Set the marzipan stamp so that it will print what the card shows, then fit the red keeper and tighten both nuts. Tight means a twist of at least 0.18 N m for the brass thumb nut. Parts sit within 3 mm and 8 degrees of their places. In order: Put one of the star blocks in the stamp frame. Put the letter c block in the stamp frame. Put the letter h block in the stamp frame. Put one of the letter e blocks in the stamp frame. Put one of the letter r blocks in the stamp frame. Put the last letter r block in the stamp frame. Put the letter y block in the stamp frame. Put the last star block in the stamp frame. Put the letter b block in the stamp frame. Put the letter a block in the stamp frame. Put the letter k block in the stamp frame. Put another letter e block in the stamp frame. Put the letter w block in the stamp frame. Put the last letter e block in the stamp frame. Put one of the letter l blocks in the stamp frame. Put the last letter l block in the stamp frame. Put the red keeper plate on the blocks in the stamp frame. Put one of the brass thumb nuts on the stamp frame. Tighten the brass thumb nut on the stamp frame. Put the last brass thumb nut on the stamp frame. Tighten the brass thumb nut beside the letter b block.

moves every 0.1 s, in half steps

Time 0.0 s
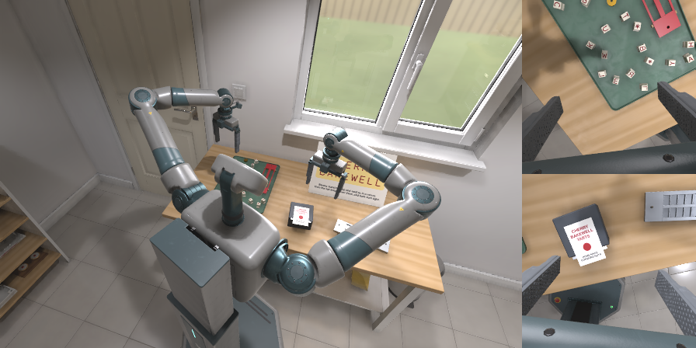C542 R574704450500600500578500437128e624645382 L463704526500600500578500438128e386628490

R499498497 L499498497
R499494497 L499494497
R499484497e499488502 L499482497e505484503
R502468496e502472501 L502466496e505468503
R502450496e500456500 L502450496e505450503
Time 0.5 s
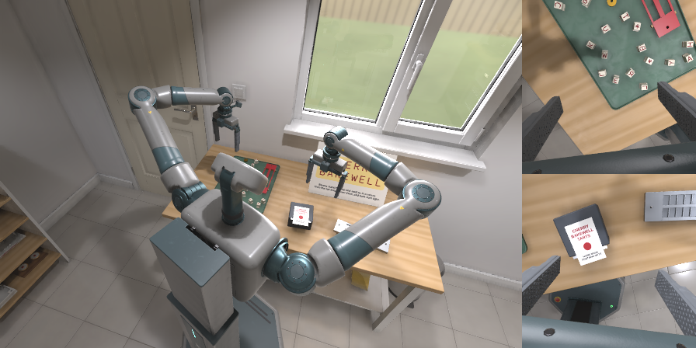C542 R574702450500600500578500438128e624643382 L463702526500600500578500438128e386626490

R500438496e499446502 L500438496e506444501
R499436497e499446502 L500436496e506442501
R499440497e499448502 L499438497e506444501
R499446497e501452503 L499444497e505446503
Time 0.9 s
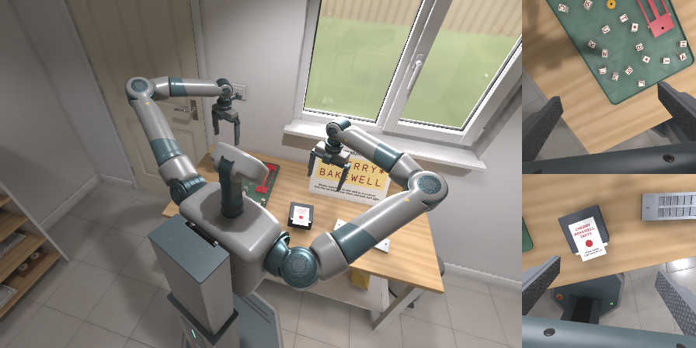C542 R574691450500600500578500438128e624633382 L463692526500600500578500438128e386616490

R502446496e499450502 L501444498e505446503
R502446496e499450502 L502446496e505446503
R500448496e499452502 L500448496e505448503
R500450496e501454503 L500448496e505450503
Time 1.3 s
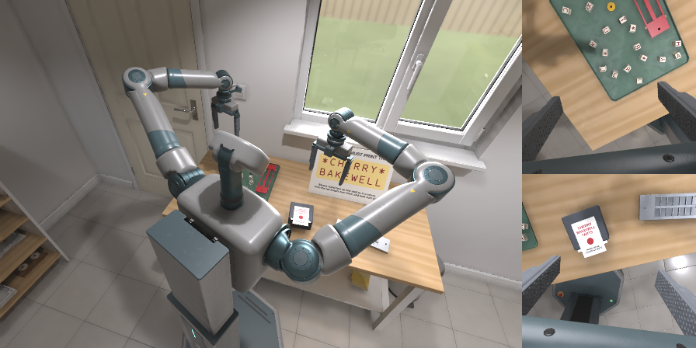C542 R574682450500600500578500438128e624624382 L463683526500600500578500438128e386607490

R499450497e501454503 L500448496e504450505
R501450498e501452503 L500448496e504448505
R501456498e501454503 L500456496e504450506
R500470496e503466504 L499470497e505462507
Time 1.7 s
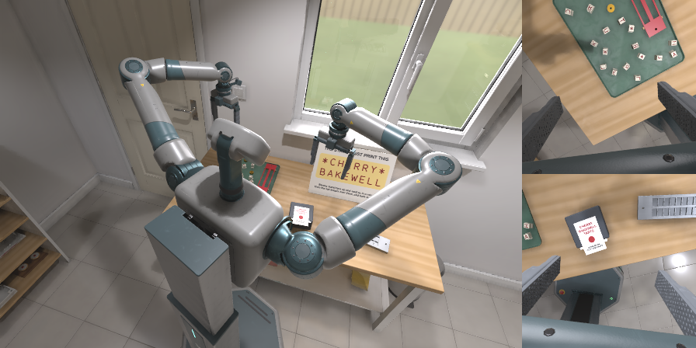C542 R574674450500600500578500438128e624616382 L463674526500600500578500438128e386599490

hold
L501494498
hold
hold
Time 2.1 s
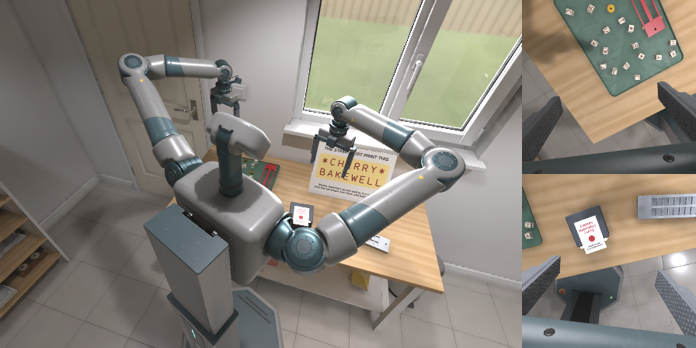C542 R574673450500600500578500437128e624614382 L463673526500600500578500438128e386596490

hold
hold
B500501502
B500503509
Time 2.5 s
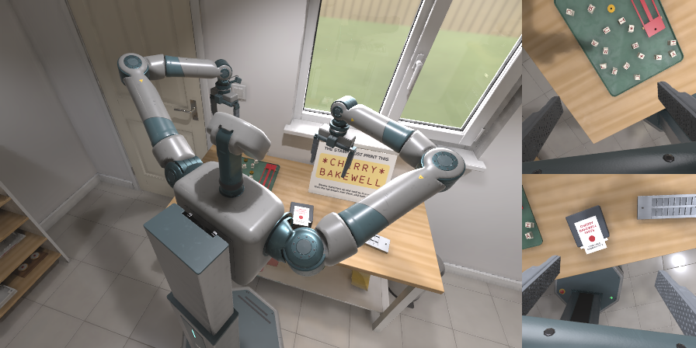C542 R573673450500600500578500438128e624613383 L463673526500600500579500438128e386596490

B500507520
L496498498 B500512531
B500517542
B499520552
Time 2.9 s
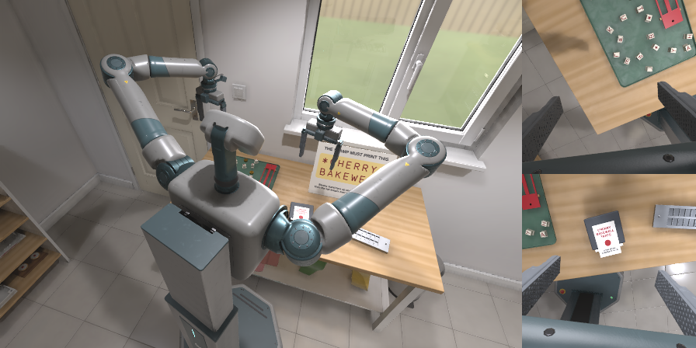C542 R561673463500600500584500446128e619613397 L443672527500600500584500446128e372596485

B499523561
B498526568
B498529574
R499498497 B498530579
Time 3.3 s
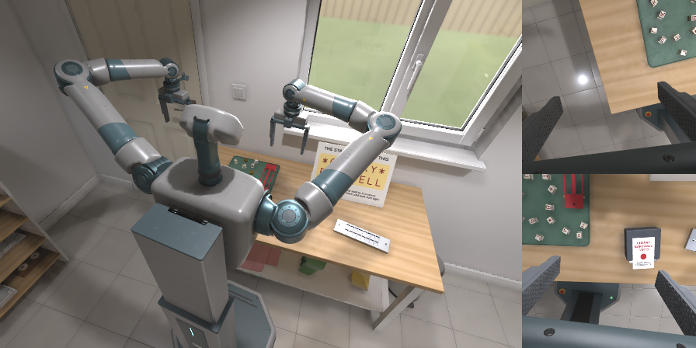C542 R530673484500600500593500464128e601613430 L402673523500600500593500464128e342596469

B498531582
B498532584
B498532583
B498531581
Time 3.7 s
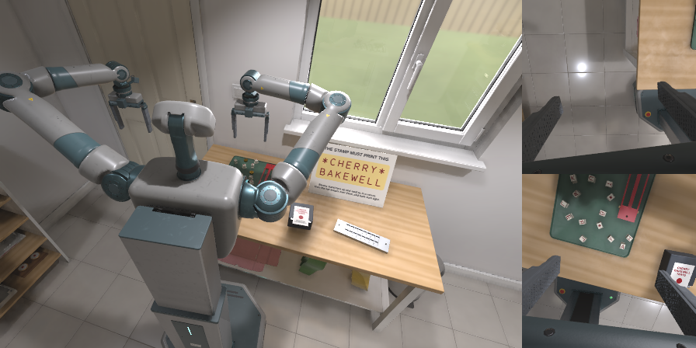C542 R488673500500600499599500487128e571613465 L355673508500600500599500487128e310596441

B498529577
B498527572
B498525566
B499522558
